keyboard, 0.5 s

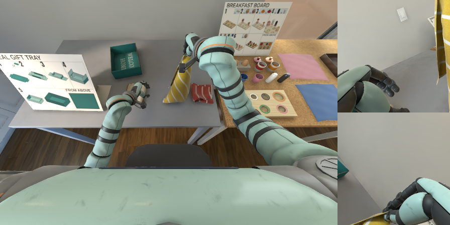R 69 301 405, -10 89 45, -18 -46 87, 0, tips 11 35 105, 18 38 104, 3 38 105. L -110 487 355, 43 83 35, 8 35 -93, 31, tips 13 -18 105, 18 -61 105, 4 -63 105. Base. Head 0 60. Camera 1403, 0 90 43, 100 0 0

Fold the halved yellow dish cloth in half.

L> d22 f8 w16 i1 q9 l14 z2
